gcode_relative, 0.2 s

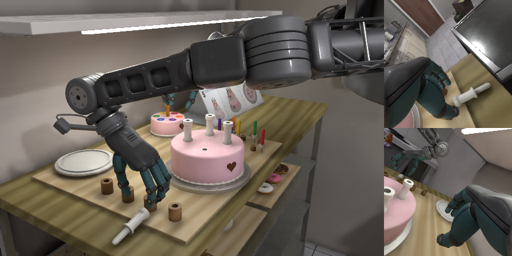R 534 -100 1017, 26 22 -94, 73 60 34, 50, tips 15 15 125, 21 79 126, 4 80 125, -12 80 122. L 591 268 930, -4 -8 -100, 87 -50 0, 49, tips 15 -15 125, 21 -79 126, 4 -79 125, -13 -79 122. Base. Camera 467 855 1288, 3 -94 -34, -100 -3 0

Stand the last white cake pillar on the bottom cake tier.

T2 G91 G1 X1.7 Y4.9 Z-1.9 A2.0 B0.3 C-0.8 S49.3
